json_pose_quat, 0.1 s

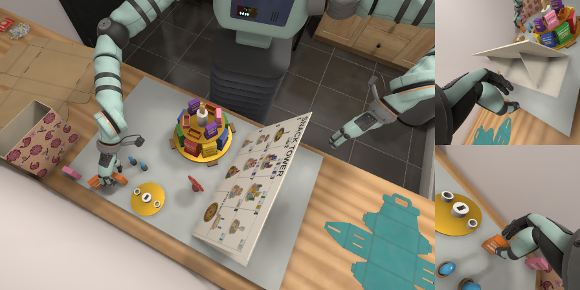R 652 -344 77, 0 0 -100, 98 -22 0, 27, tips 13 20 105, 20 59 106, 6 59 106. L 460 289 240, 0 0 -100, -71 71 0, 25, tips 12 -21 104, 20 -58 105, 5 -58 105. Base. Camera 831 -10 825, -43 -5 -90, -20 98 4
{"right": {"position": [0.652, -0.344, 0.077], "rotation": [0.000, 0.780, 0.626, 0.000], "gripper": 0.027, "thumb": [0.013, 0.020, 0.105], "index": [0.020, 0.059, 0.106], "middle": [0.006, 0.059, 0.106]}, "left": {"position": [0.460, 0.289, 0.240], "rotation": [0.001, -0.382, 0.924, 0.000], "gripper": 0.025, "thumb": [0.012, -0.021, 0.104], "index": [0.020, -0.058, 0.105], "middle": [0.005, -0.058, 0.105]}, "base": [0.000, 0.000, 0.000]}

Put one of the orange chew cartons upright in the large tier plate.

{"right": {"position": [0.652, -0.344, 0.068], "thumb": [0.012, 0.020, 0.105], "index": [0.020, 0.060, 0.106], "middle": [0.006, 0.059, 0.105]}, "left": {"middle": [0.005, -0.059, 0.105]}}
